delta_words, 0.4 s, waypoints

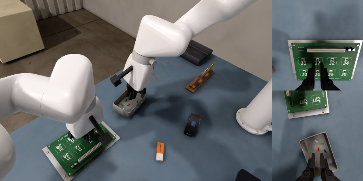R 28 493 457, -17 98 -12, -61 0 79, 12. L -108 514 291, 0 100 0, -69 0 -72, 12. Camera 572, 7 72 69, 100 -9 0

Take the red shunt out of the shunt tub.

R left 14 down 25 near 8 tipnear 2 cw 1 tipleft 2 L left 2 up 56 near 2 ccw 11
